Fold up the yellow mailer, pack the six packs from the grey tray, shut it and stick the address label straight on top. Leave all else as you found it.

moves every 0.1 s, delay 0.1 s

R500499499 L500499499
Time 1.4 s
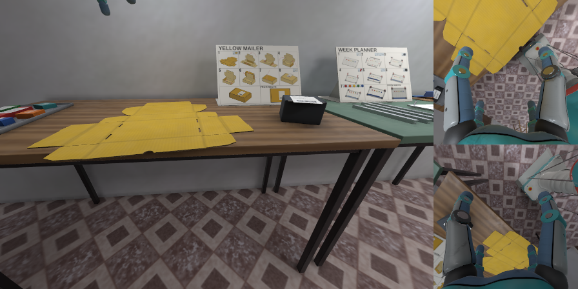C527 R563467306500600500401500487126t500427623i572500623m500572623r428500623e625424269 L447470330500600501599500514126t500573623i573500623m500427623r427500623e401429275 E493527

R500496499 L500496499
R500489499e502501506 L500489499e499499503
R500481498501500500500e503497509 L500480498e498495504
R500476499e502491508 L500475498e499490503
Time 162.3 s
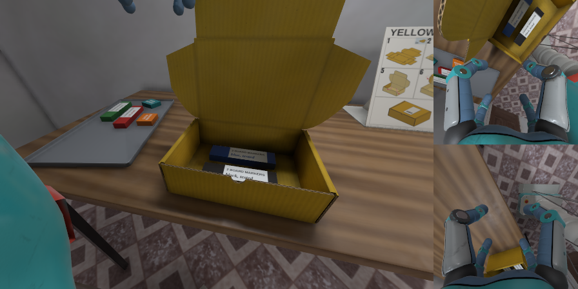C536 R592521262500600500401500490079t500454623i546500623m500546623r454500623e624449200 L478487318500600500593500464079t500546623i546500623m500454623r453500623e412441336 E540536

L445487523500485501500
L445488523500485500500
L448493525500485500500
L453501529501485501500e474500463
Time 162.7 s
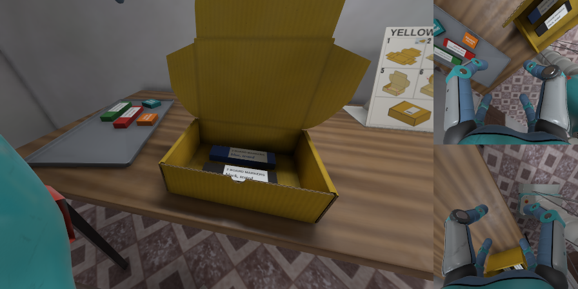C536 R592521262500600500401500490079t500454623i546500623m500546623r454500623e624449200 L454482328501600499599499487079t500546623i546500623m500454623r453500623e386438315 E540536

L460511535501485501500
L466521540500485500500
L469528542500485501500
L470529543501485501500
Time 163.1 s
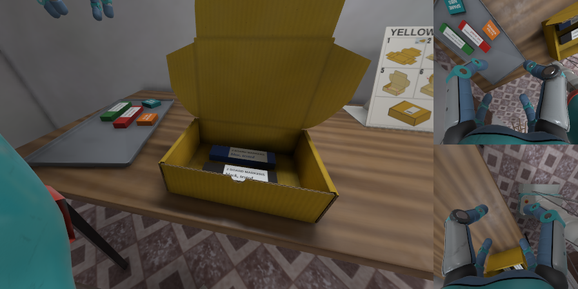C536 R592521262500600500401500490079t500454623i546500623m500546623r454500623e624449200 L437489344501600499600499510079t500546623i546500623m500454623r453500623e378438303 E540536

L470529544501485500500
L470529543501485500500
L471529543501485500500
L472530543500485500500
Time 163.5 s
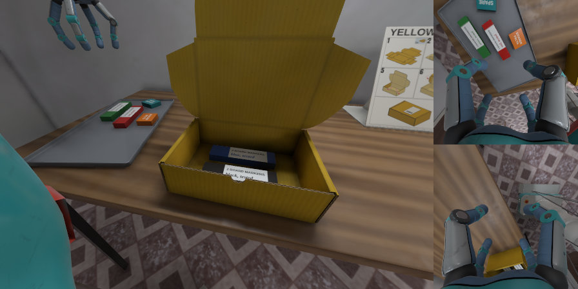C536 R592521262500600500401500490079t500454623i546500623m500546623r454500623e624449200 L424502363500600499595500532079t500546623i546500623m500454623r453500623e380438306 E540536

L471530543500485500500
L472530543501485500500
L475533538501485501500
L480537531501485501500
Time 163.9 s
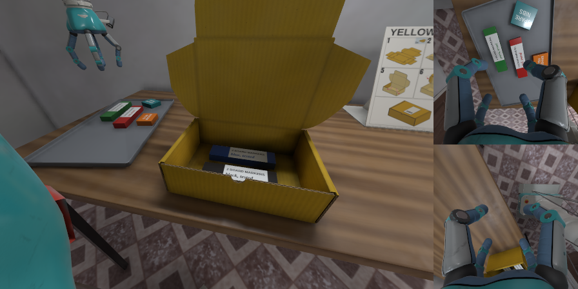C536 R592521262500600500401500490079t500454623i546500623m500546623r454500623e624449200 L411516382500600499585500553079t500546623i546500623m500454623r453500623e385443316 E540536

L487545521501485500500
L495553509501485500500
L499540501501490500500
L500516499501496500500
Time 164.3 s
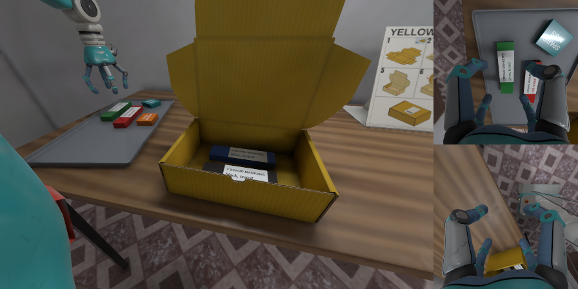C536 R592521262500600500401500490079t500454623i546500623m500546623r454500623e624449200 L406537389500600499571501570079t500546623i546500623m500454623r453500623e391451325 E540536

hold
hold
hold
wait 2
L500509495
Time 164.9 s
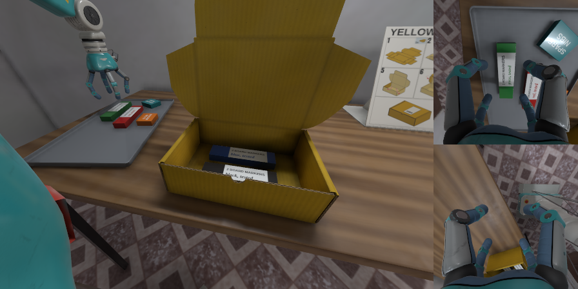C536 R592521262500600500401500490079t500454623i546500623m500546623r454500623e624449200 L406538390500600500570500572079t500546623i546500623m500454623r453500623e392453326 E540536

L501520491e502502502
L501523491
L501520494
L499519496
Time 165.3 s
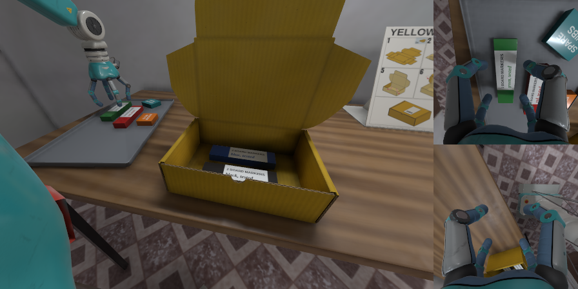C536 R592521262500600500401500490079t500454623i546500623m500546623r454500623e624449200 L406545387500600500570500571079t500546623i546500623m500454623r453500623e392454327 E540536

L499515499
L500508500
L500502499
hold
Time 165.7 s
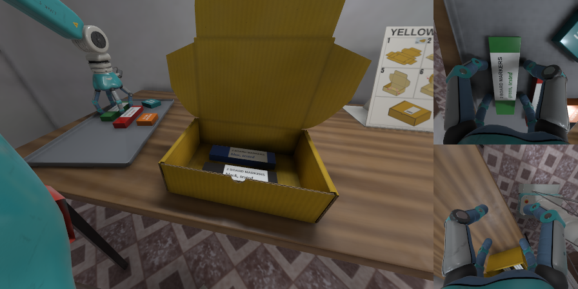C536 R592521262500600500401500490079t500454623i546500623m500546623r454500623e624449200 L406552386500600500570500571079t500546623i546500623m500454623r453500623e393457328 E540536

hold
Lt500496500i496500500m500504500r504500500
Lt500495500i495500500m500505500r505500500
Lt500495500i495500500m500505500r505500500
Lt500495500i495500500m500505500r505500500
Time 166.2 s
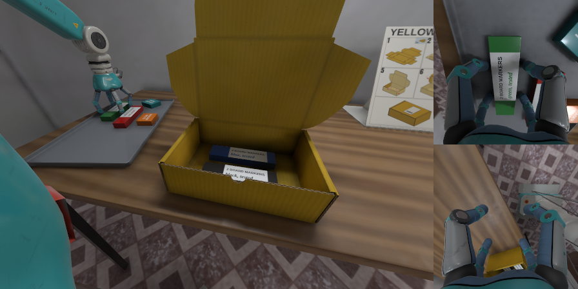C536 R592521262500600500401500490079t500454623i546500623m500546623r454500623e624449200 L406552386500600500570500571074t500543623i544500623m500456623r456500623e393457329 E540536

Lt500495500i495500500m500505500r505500500
Lt500495500i495500500m500505500r505500500
Lt500495500i495500500m500505500r505500500
Lt500495500i495500500m500505500r505500500
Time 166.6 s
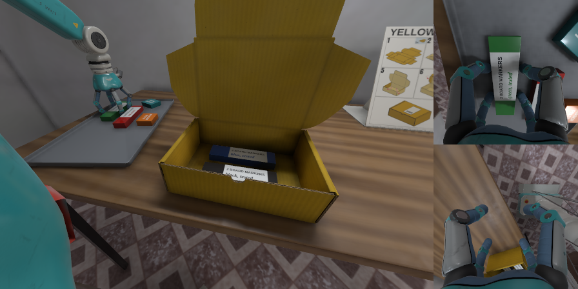C536 R592521262500600500401500490079t500454623i546500623m500546623r454500623e624449200 L406552386500600500570500571063t500538623i539500623m500461623r461500623e393457329 E540536

Lt500495500i495500500m500505500r505500500
Lt500497500i495500500m500505500r505500500
Lt500499500i499500500m500501500r501500500
Lt500494498i492500498m500508498r508500498
Lt500488496i484500495m500516495r515500495
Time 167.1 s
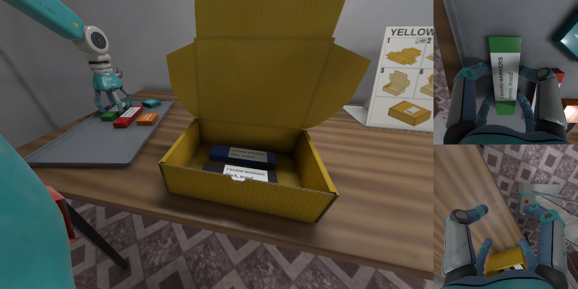C536 R592521262500600500401500490079t500454623i546500623m500546623r454500623e624449200 L406552386500600500570500571055t500534624i535500623m500465623r465500623e393457329 E540536

Lt500484495i479500493m500521493r521500493
hold
Lr518500494
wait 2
L500482500
L500464500
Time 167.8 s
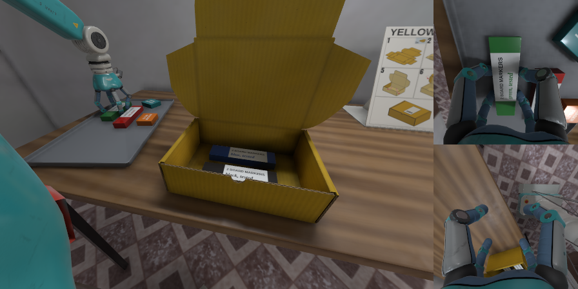C536 R592521262500600500401500490079t500454623i546500623m500546623r454500623e624449200 L406552386500600500570500571050t500531623i533500622m500467622r468500622e393457329 E540536

L499455500500502500500
L499452499500504500500
L500447500500507500500
L500441500500510501500
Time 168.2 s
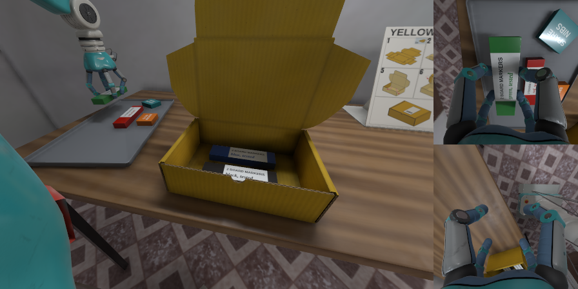C536 R592521262500600500401500490079t500454623i546500623m500546623r454500623e624449200 L406535386500600500572500569050t500531623i533500622m500467622r468500622e390449323 E540536

L500439500501512501500
L500438500501513500500
L499439499500512500500
L499439499500512501500
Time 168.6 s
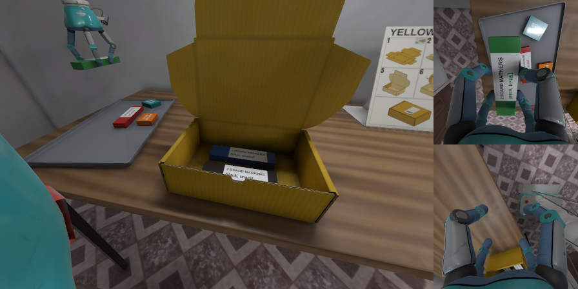C536 R592521262500600500401500490079t500454623i546500623m500546623r454500623e624449200 L407509386499600502583500556050t500531623i533500622m500467622r468500622e386443317 E540536

L501440498501512501500
L504444493501512501500
L511455481501512501500
L519468469500512500500
